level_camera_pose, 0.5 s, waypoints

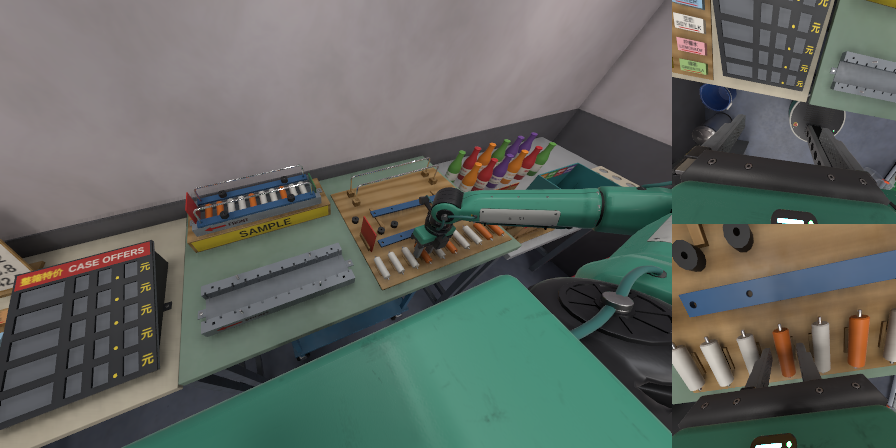R 281 609 395, 0 100 -1, 93 0 36, 36. L -495 303 46, 0 100 0, 93 0 38, 110. Base. Head -22 50. Camera 1476, 0 77 64, 100 0 0
R570652349500600499593500536036 L376576261500600500593500538110 B500500500 E500500

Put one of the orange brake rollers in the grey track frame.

R570653349500600499593500536012
